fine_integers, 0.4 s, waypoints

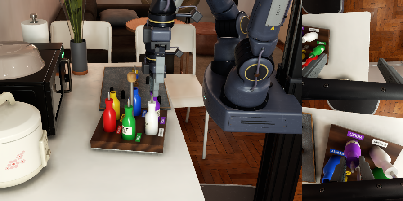R 367 59 896, 0 0 -100, -32 95 0, 26. L 348 383 1109, 0 0 -100, 0 100 0, 110. Base. Camera 348 1308 1474, 2 -90 -44, -100 -3 2
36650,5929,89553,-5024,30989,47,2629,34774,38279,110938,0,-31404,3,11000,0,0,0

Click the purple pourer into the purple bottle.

36687,5901,89982,-5027,31024,41,75,34933,38340,110934,0,-31401,4,11000,-6,1,2
